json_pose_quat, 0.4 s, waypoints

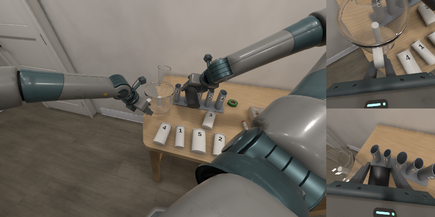R 455 -538 164, 61 -26 -75, -59 -78 -20, 75. L 530 -300 88, 11 -49 -87, -98 -20 0, 22. Camera 118 -57 552, 56 -47 -68, -64 -77 0
{"right": {"position": [0.455, -0.538, 0.164], "rotation": [0.017, 0.875, -0.329, 0.356], "gripper": 0.075}, "left": {"position": [0.530, -0.300, 0.088], "rotation": [0.162, 0.749, -0.610, 0.202], "gripper": 0.022}}

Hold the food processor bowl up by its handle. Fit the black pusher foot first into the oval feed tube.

{"right": {"position": [0.456, -0.540, 0.244], "rotation": [-0.097, 0.855, -0.225, 0.456], "gripper": 0.066}, "left": {"position": [0.534, -0.294, 0.104], "rotation": [0.175, 0.720, -0.641, 0.200], "gripper": 0.000}}
